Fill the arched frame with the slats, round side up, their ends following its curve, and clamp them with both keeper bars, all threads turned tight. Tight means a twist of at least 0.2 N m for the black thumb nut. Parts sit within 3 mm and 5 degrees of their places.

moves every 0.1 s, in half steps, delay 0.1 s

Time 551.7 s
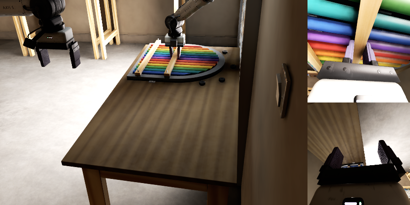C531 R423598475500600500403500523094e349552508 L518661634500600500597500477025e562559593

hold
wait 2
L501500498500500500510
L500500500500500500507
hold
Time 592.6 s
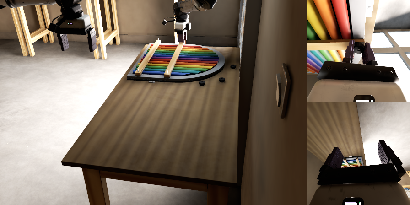C531 R431598508500600500403500523094e356552542 L530659686500600500542500591025e555581615

hold
L498500499500500500508
L501486498500500500500
L504468495
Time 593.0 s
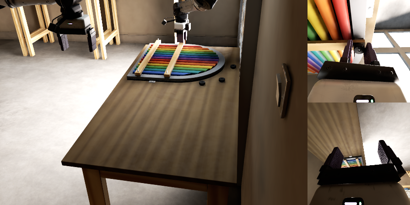C531 R430598508500600500403500523094e356552542 L530658686500600500542500591033e555581615

L521462475500496500500e541464484
L540472446500488500500e558446464
L558484424500484500500
L561496414500484500500
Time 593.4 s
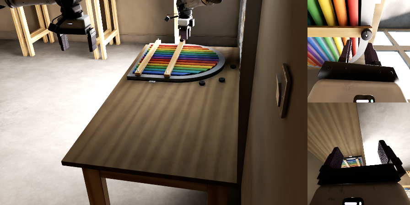C531 R431598508500600500403500523094e356552542 L536651678500600500537500593037e563574610

L560500416499484502500
L562500417499484502500
L565500416500484500500
L563500415498484499500
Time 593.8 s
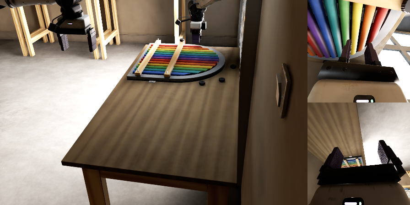C531 R431598508500600500403500523094e356552542 L550651660500600500525500597037e573562597

L562500417498484499500
L562500417500484500500
L563500415500484500500
L563500415500484500500
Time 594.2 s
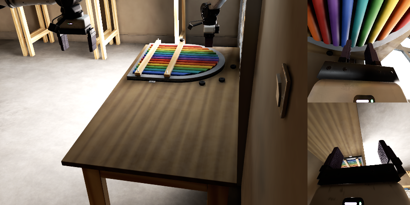C531 R431598508500600500403500523094e356552542 L564651641500600500513500599037e579548587

L563500415500482500500
L562500417500482500500
L562500417500484500500
L560500418500486500500
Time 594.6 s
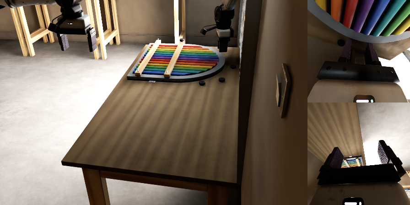C531 R431598508500600500403500523094e356552542 L578651623500600500500500600037e582536581

L548504434500488500500
L534512454500490500500
L518514476
hold
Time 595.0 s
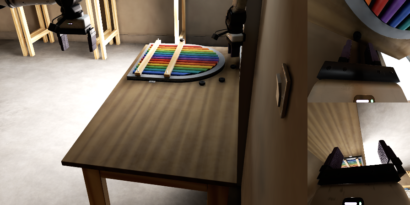C531 R431598508500600500403500523094e356552542 L588653610500600500492500600037e583531579

hold
hold
hold
L500518500
L500536500
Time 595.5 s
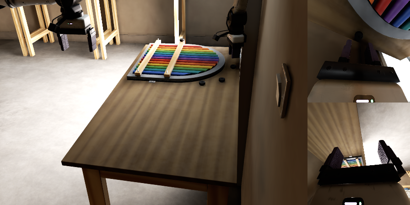C531 R430598508500600500403500523094e356552542 L588653609500600500492500600037e583531579

L497548501
L500550500
L500546500
L500538500498500499500e485542500
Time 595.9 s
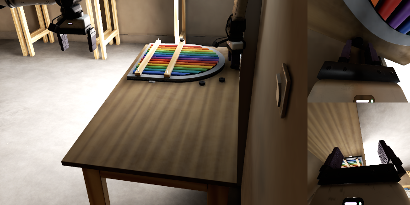C531 R430598508500600500403500523094e356552542 L588663609500600500492500600037e581541580

L500524500
L501512498
hold
hold
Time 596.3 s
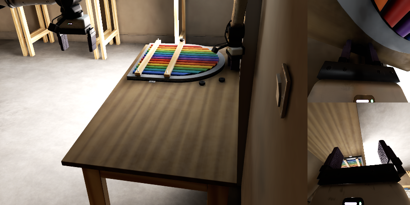C531 R430598508500600500403500523094e356552542 L588669609500600499492501600037e578547580

L500500500500500500463
hold
hold
hold
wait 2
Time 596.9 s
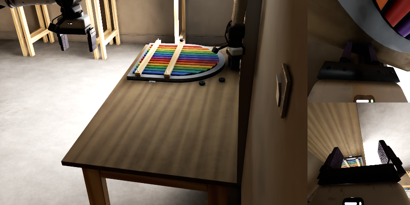C531 R431598508500600500403500523094e356552542 L588669609500600499492501600029e578547580

hold
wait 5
L502500501
hold
hold
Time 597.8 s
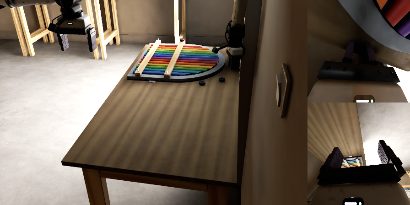C531 R430598508500600500403500523094e356552542 L588669609500600499492501600026e578547580

hold
L500478500
L499452502
L496426505
L485416514500492500500
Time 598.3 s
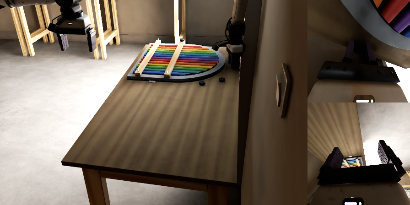C531 R430598508500600500403500523094e356552542 L588664610500600500492500600026e580542580

L470442528499456502500
L452476544499416502500
L438496556499398502500
L434500561500394500500
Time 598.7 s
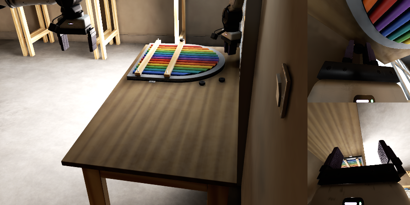C531 R431598508500600500403500523094e356552542 L582651615500600499460501591026e583532580

L434500563502392501500
L431500564502394501500
L431500566500394500500
L431500564500394500500e490546526
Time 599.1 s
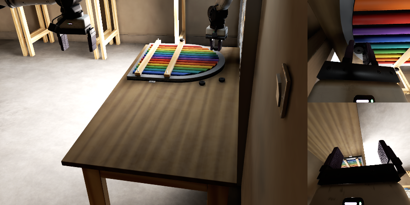C531 R431598508500600500403500523094e356552542 L567651629500600500406500533026e582539584

L431500564500392500500e487548527
L432500562500392500500
L431500566500394500500
L433500565500394500500
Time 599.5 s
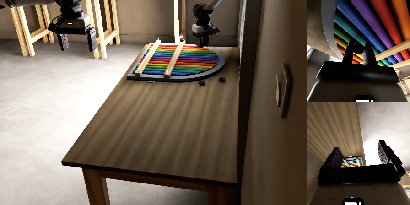C531 R430598508500600500403500523094e356552542 L551651643500600500411500454026e579549591

L431500564500392500500
L431500564500392500500
L431500564500392500500
L433500565500394500500e474530569
